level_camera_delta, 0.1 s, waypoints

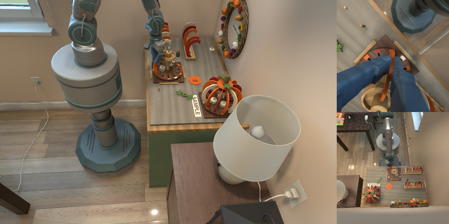R -26 791 1023, 0 100 1, -57 -1 82, 5. Base. Camera 1755, 5 77 63, 100 -6 0

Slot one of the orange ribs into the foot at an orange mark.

R500501500500501501510 B500500500
